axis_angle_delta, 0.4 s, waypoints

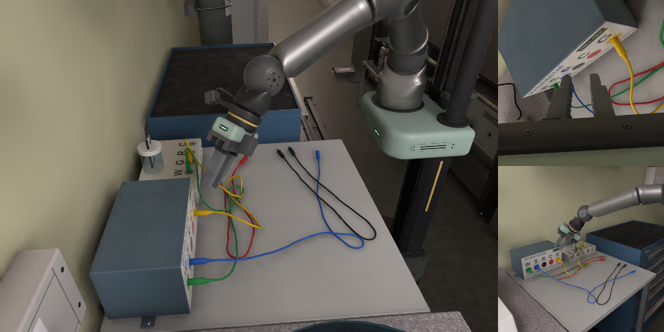R 636 510 151, 51 36 -78, -41 -70 -59, 20. Camera 589 1093 587, -4 -82 -57, -100 7 -3

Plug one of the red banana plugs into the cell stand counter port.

position: -1.1 -9.1 2.8; rotation: -0.18 0.37 -0.91 26.5
